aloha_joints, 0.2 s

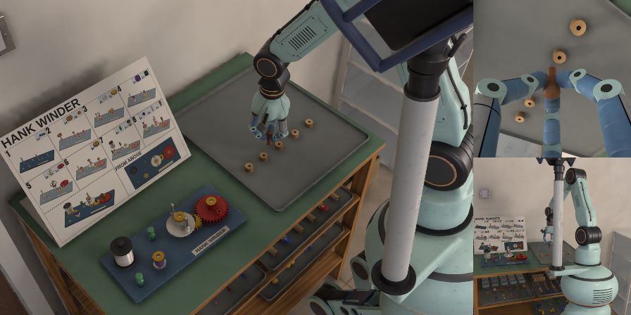R joints -17 14 122 -5 36 19, 364 114 114, 0 -1 -100, 100 3 0, 13, tips 0 -15 146, 12 7 146, -13 7 146. Torso joints 252. Base. Camera -310 821 1162, 49 -43 -76, -66 -75 0
[-0.297, 0.251, 2.124, -0.093, 0.620, 0.337, 0.09, 0.000, -0.015, 0.146, 0.012, 0.007, 0.146, -0.013, 0.007, 0.146, 0.252, 0.000, 0.000, 0.000]

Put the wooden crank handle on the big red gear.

[-0.439, 0.268, 2.107, -0.117, 0.631, 0.496, 0.00, 0.000, -0.007, 0.142, 0.001, 0.001, 0.140, -0.003, 0.002, 0.140, 0.252, 0.000, 0.000, 0.000]
